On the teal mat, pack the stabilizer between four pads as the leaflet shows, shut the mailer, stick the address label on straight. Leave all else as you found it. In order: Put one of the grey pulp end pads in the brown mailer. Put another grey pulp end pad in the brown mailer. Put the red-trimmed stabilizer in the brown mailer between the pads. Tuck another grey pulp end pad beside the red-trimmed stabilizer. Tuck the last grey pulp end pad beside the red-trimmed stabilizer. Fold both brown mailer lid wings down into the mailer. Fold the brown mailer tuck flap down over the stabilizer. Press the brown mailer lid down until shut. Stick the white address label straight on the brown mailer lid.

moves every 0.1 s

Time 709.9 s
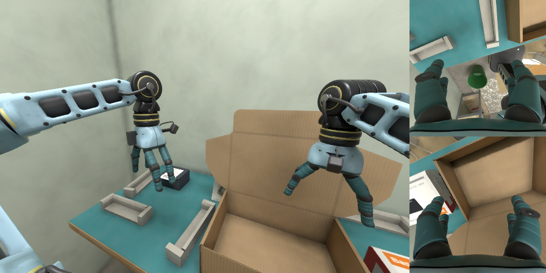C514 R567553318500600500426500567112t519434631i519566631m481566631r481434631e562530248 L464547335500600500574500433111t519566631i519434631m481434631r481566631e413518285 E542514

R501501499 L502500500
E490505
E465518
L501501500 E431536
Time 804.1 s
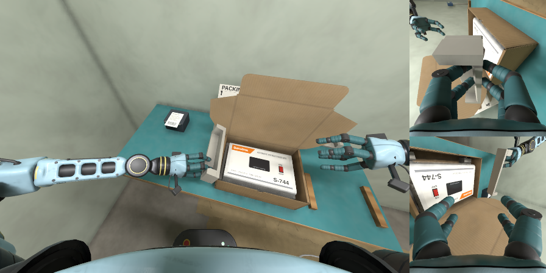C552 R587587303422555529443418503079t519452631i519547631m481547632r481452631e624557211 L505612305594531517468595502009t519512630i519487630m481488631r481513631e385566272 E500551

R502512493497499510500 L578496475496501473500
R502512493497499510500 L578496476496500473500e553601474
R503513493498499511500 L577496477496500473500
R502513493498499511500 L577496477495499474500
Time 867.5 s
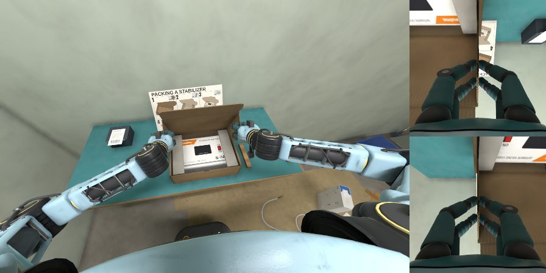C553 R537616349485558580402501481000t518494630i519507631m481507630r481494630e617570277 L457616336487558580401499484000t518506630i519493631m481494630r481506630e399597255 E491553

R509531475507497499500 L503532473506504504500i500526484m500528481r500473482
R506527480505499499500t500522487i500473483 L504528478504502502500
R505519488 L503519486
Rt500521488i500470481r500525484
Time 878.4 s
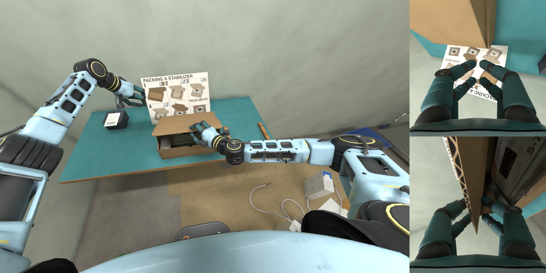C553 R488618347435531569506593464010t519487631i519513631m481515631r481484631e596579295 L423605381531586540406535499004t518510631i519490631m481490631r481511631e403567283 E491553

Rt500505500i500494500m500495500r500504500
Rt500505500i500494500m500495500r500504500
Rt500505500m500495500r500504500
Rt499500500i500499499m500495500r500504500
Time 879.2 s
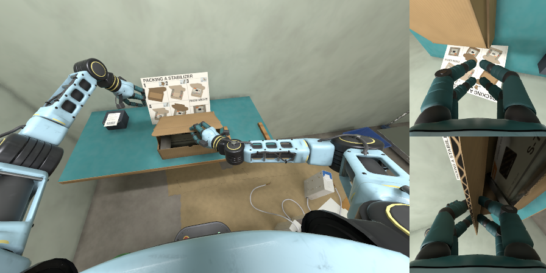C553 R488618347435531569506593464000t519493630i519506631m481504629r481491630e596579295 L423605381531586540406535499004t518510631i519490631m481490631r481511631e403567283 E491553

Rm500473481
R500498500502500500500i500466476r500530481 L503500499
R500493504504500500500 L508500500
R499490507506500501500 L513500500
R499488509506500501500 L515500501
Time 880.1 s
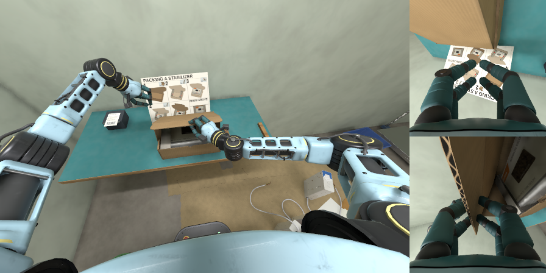C553 R487611352435523572504596473000t519494630i519507631m481503629r481490631e595579296 L431605383531586540406534499004t518510631i519490631m481490631r481511631e406567285 E491553

R499488511508500501500t500521488m500476483r500532479 L516500502
R499488511508500500500 L516500501
R499488511508500500500 L516500501
R499487511508500500500 L516500501
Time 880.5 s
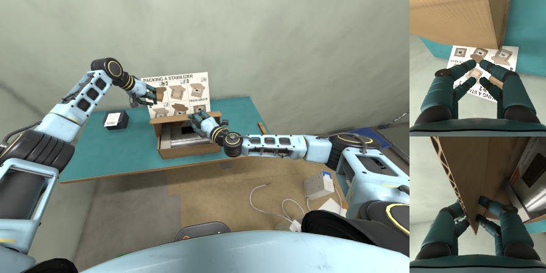C553 R487607356435516574502598481000t519494630i519507631m481502629r481489631e594580296 L436605383531586540406535499004t518510631i519490631m481490631r481511631e408567286 E491553

R499489510509500501500m500478485r500533478 L516501501
R499491508510499501500 L516501500
R500498505512499501500e497508499 L516501500e506498502
R500506502515499501500 L516501499500500499500e504497503
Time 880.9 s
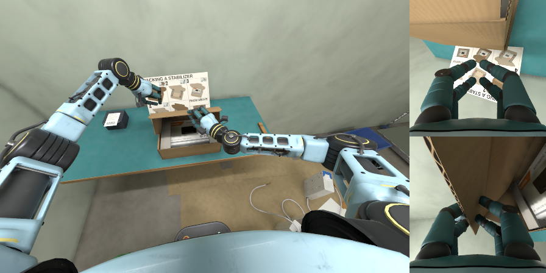C553 R486604359435508575500599490000t519495630i519508631m481501628r481488631e593581296 L442605384531586540406534499004t518510631i519490631m481490631r481511631e410567287 E491553

R501513499516500501500m500480486r500534477 L516501499e505499503
R501517498515500501500 L516502499
R501519499513500501500 L516503499
R501520500511500500500 L516504499
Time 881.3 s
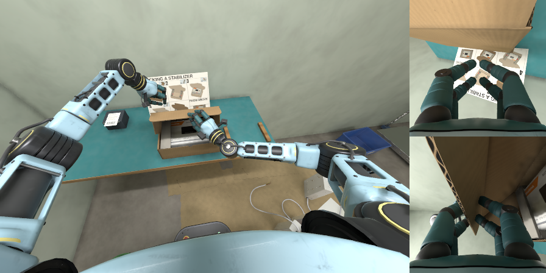C553 R486607359435494576498600506000t519494630i519507631m481501628r481488631e591587295 L447605384532586540406535499004t518510631i519490631m481490631r481511631e412567288 E491553

R501521502510500500500 L515504499
R500521504509500500500 L516504499
R500520507509500501500 L516504499
R499521510509500501500 L515505499
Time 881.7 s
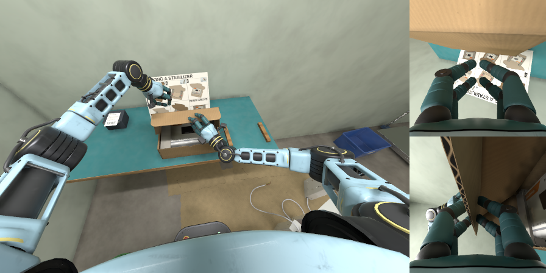C553 R486612360435484574497598518000t519492631i519505630m481502629r481490630e587591294 L453606384532586540406535499004t518510631i519490631m481490631r481511631e414568290 E491553

R499520513508500501500t500523487i500468478 L515506500
R499520514506500500500 L515506500
R499517513504500500500i500471479m500475484r500529481 L513505500
Rt501525486m499472482r499526482
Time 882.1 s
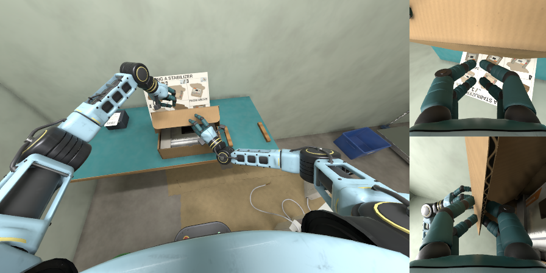C553 R486617362435476572496596528000t518490631i519503631m481507630r481494629e582594295 L457607384532586540406535499004t518510631i519490631m481490631r481511631e415569290 E491553

Rm499470481r499525484
hold
hold
Ri499473480m499469480r499524484
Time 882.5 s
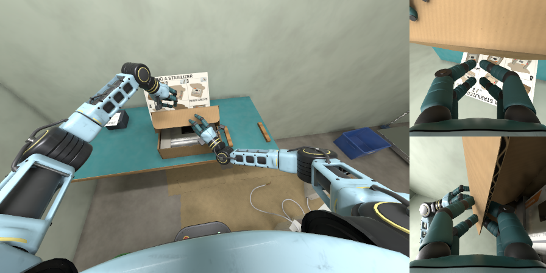C553 R485618363435475572496595531000t518490631i519502631m481508631r481495629e581594295 L459608383532586540406535499004t518510631i519490631m481490631r481511631e416569290 E491553

hold
L499502503
L499503504
L499503505
hold
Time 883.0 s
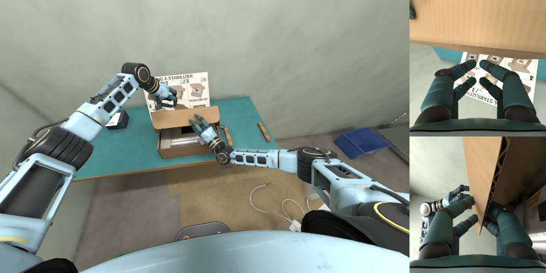C553 R485618363435475572496595531000t518490631i519502631m481508631r481495629e581594295 L458608384532586540406535499004t518510631i519490631m481490631r481511631e416569290 E491553

Rt501526486i499473480m499469480r499523485
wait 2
Rt500500501i500504501m500497497r500501500
Rt500500501i500509502m500507500r500501500
Rt500501500i500513505m500513504r500501500
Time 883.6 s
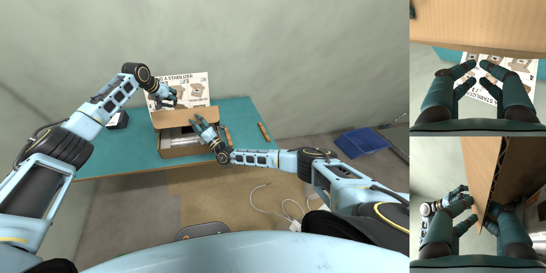C553 R486618363435475572496595530002t518487632i519505631m481510631r481493630e581594295 L458608384532586540406535499004t518510631i519490631m481490631r481511631e416568290 E491553

Ri500513504m500514503
R499503501i500514503m500514503r500501499
Ri500514502m500514502
Rt500502499i500514502m500514501
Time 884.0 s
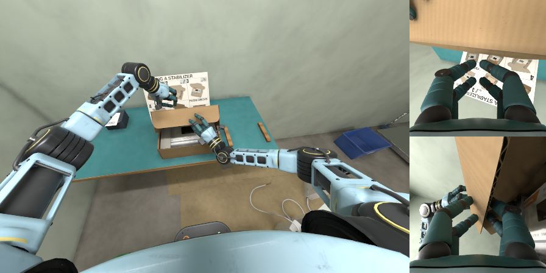C553 R486618363435476572496596529019t518486632i519520635m481525634r481494629e581594295 L458608384532586540406535499004t518510631i519490631m481490631r481511631e417568290 E491553

Ri500514501m500514500
Rt500502500i500514501m500514500
Rt500502500i500514500m500514500
Rt500502500i500514500m500514499
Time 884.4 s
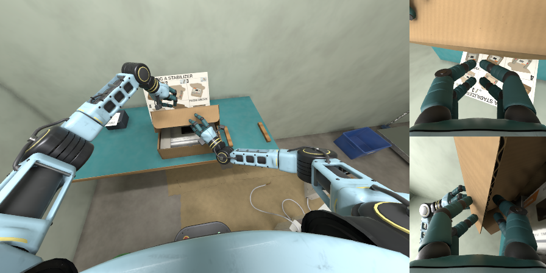C553 R486619363435476572496596528036t518484633i519536637m481541635r481493629e581594295 L458608384532586540406535499004t518510631i519490631m481490631r481511631e416568290 E491553

Ri500514499m500514498
Rt500501499i500514498m500514497
Ri500514497m500514496
R498502499495500500500 L500502497
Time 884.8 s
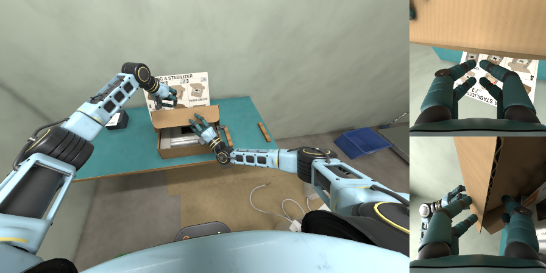C553 R486619363435476572496596528050t518484632i519550636m481555633r481493629e581594295 L458608384532586540406535499004t518510631i519490631m481490631r481511631e416568290 E491553

R496502496488500498500 L501504494
R494502493482500497500 L501507491
R492502490478500497500 L501508490
R491503489477499497500i500514495m500513494 L501509490
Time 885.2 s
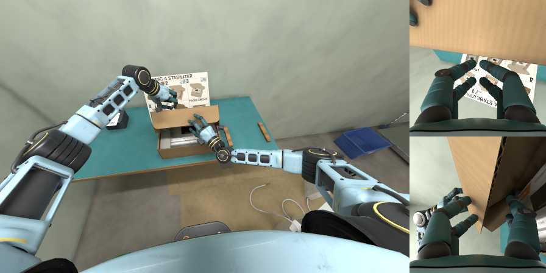C553 R485619362435487575498599515060t518482632i519558634m481563631r481493629e584593293 L459609382532586540406535499004t518510631i519490631m481490631r481511631e414570288 E491553

R491504489477499497500t500502500 L501509490
R493507489479499497500i500514495m500512495 L501510489
R495512489481499497500t500502500i500513494m500507497 L501511488
R497515490483499497500t500501500i500511494m500505498 L501512487
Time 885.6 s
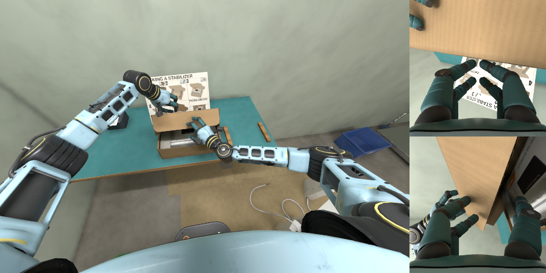C553 R483621358435511575502599487076t518481633i519573629m481576625r481494629e587591294 L459613378532586541406535499004t518510631i519490631m481490631r481511631e411573286 E491553

R499517491484499497500i500511494m500505498 L501513486
R499519493484499497500t500501500i500508495m500505498 L501513486
R499520494485499498500i500507496m500505498 L501514487t501501500
R499520495487499498500i500504497m500505497 L501514488
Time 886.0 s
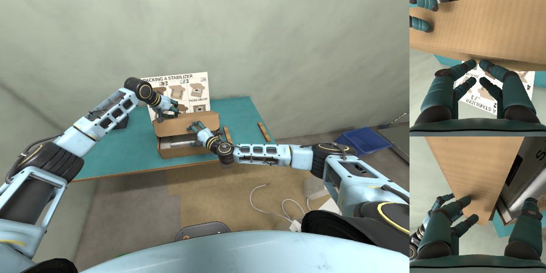C553 R483626355435525572505595471088t518481633i519584622m481581623r481494629e588588296 L460617374532586541406535499004t518510631i519490631m481490631r481511631e408576284 E491553

R499521496489500498500m500505497 L501515489
R499521497490500498500m500505497 L501515489t501501501
R499521497491499498500i500501499 L501515489e493503494
R499521497491499499500 L501515490
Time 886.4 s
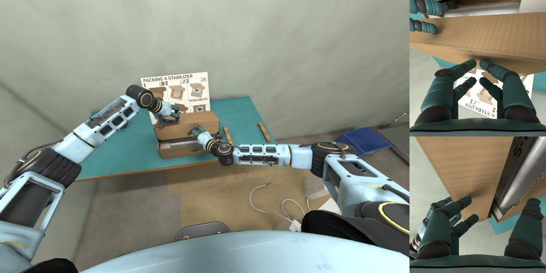C553 R483632353436533569506592462088t517482632i519586621m481587620r481494629e588588296 L460621370532586541406535499004t519510631i519490631m481490631r481511631e406578281 E491553

R499522498492499499500m500501499 L501515491
R499522499492500499500 L501516491
R499522499492500499500 L501516491
R500521498493500499500 L501517491
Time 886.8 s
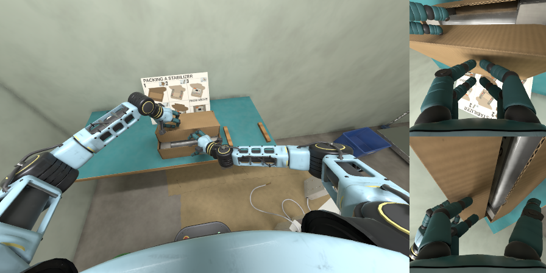C553 R483639351436540566507588453086t517484632i519587620m481588619r481494629e587589296 L461627366532586541406535499004t519510631i519490631m481490631r481511631e404580279 E491553

R500521497494500499500t500498501 L502517491
R501517498495500499500t500498500 L501514493
R500511499t500499500
L500504498
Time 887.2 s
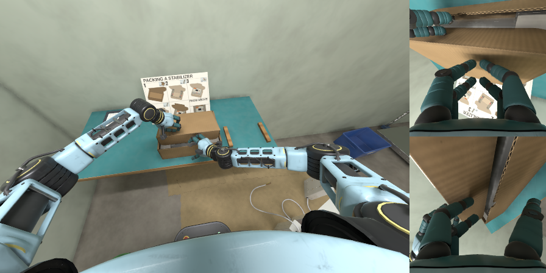C553 R484645350436544563508585449084t517486631i519587620m481588619r481494629e586590295 L462631364532586540406535499004t519510631i519490631m481490631r481511631e404582277 E491553

Rt500498501 Lt500501500
R500502501t500498501
Rt500499501
R500502500
R501502493t500499500
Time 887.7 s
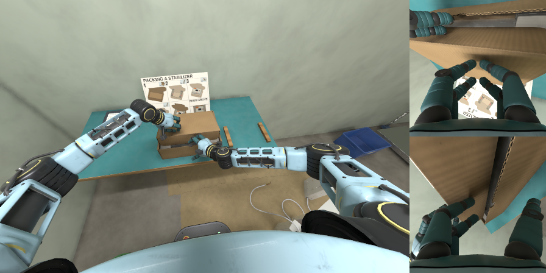C553 R484645349437544563508585448083t516488630i519587620m481588619r481494629e586590295 L462631364532586540406535499004t519510631i519490631m481490631r481511631e404582277 E491553

R503501486
R507499481t500499500 L500500499
R513495480 L500499499t500501500
R525486483i500501499
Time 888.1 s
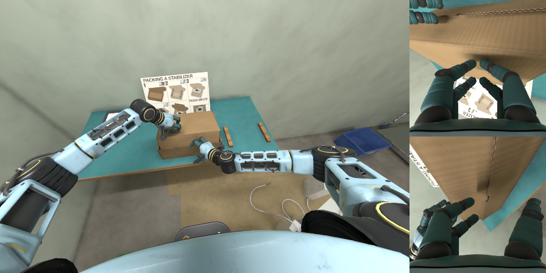C553 R487644343437545563508585448084t516487630i519587620m481588619r481494629e589590293 L462631363532586540406535499005t519511631i519490631m481490631r481511631e404582276 E491553

R538477488i500503497
R548470491i500504497 Lt500499500
R554466493
R556464494i500502498
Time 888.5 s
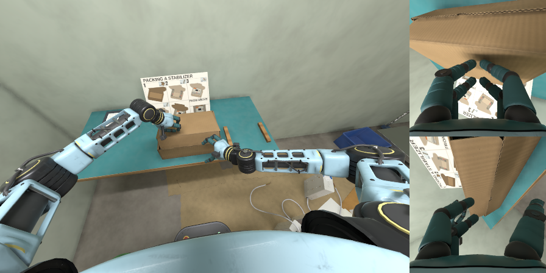C553 R503633340437545563508585448087t516487630i519590617m481588618r481494629e604580287 L462631363532586540406535499004t519510631i519490631m481490631r481511631e403582276 E491553

R553465494i500502498 L500500499
R537475495
R519487497
hold
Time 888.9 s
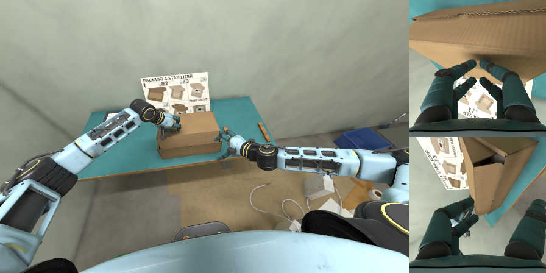C553 R515625340437545563508585448088t516487630i519591616m481588618r481494629e614570279 L462631364532586540406535499004t519510631i519490631m481490631r481511631e403582277 E491553

hold
hold
hold
L500500499
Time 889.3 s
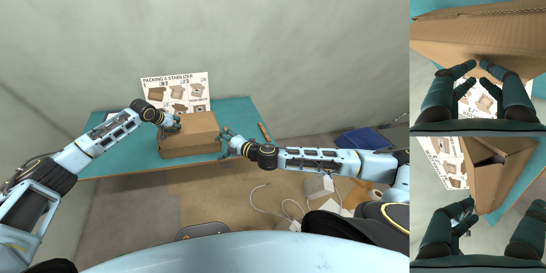C553 R515625340436545563508585448089t516487630i519591616m481588618r481494629e615569278 L462631363532586540406535499004t519510631i519490631m481490631r481511631e403582277 E491553

L500501499
L503505498
L506509495
L509511494
L510513493
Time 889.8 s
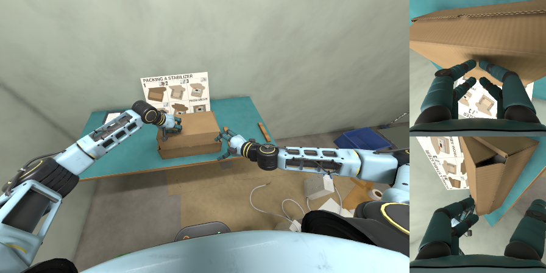C553 R515625340437545563508585448089t516487630i519591616m481588618r481494629e615569278 L463632363532586540406535499003t518509631i519490631m481490631r481511631e404583276 E491553

L510514494t500502501
L510514494
L510514494
L510515494
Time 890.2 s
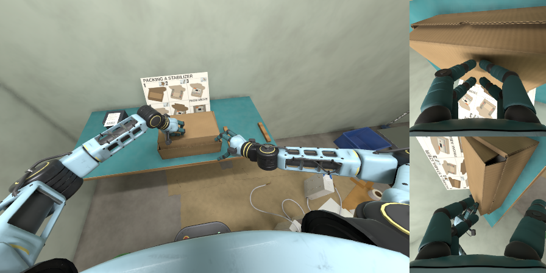C553 R515625340437545563508585448089t516487630i519591616m481588618r481494629e615569278 L467637361532586540406535499004t518510631i519490631m481490631r481511631e405585276 E491553

L510514495
L510514496t501501500
L510514496
L511515496t501502500
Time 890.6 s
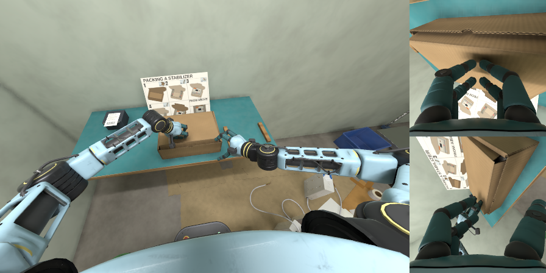C553 R515625340437545563508585448089t516487630i519591616m481588618r481494629e615569278 L470642360532586540406535499004t518510631i519490631m481490631r481511631e408587276 E491553

L510515496
L510514497
L510514497
L510513497t500501501
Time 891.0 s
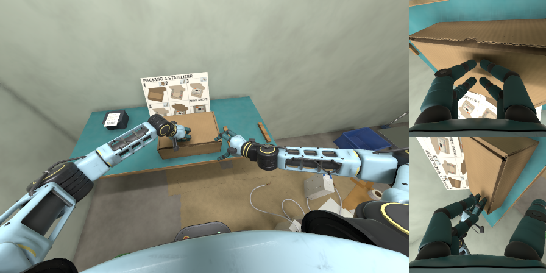C553 R515625340437545563508585448089t516487630i519591616m481588618r481494629e615569279 L473646359532586540406535499004t519511630i519490631m481490631r481511631e410589277 E491553

L507510497
hold
Lt501502502
hold
